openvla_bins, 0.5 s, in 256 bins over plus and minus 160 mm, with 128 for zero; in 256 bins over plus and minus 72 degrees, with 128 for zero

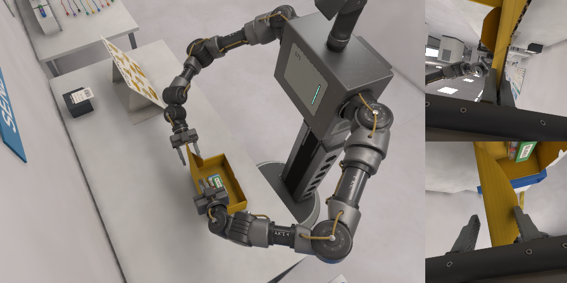R -86 76 1273, 35 92 -16, 93 -32 20, 56. L -37 148 1104, -34 -52 78, -93 31 -20, 2. Base. Camera 1289, 0 -54 -84

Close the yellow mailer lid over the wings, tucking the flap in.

124 132 126 128 128 128 37 128 128 128 128 128 128 0 128 128 128
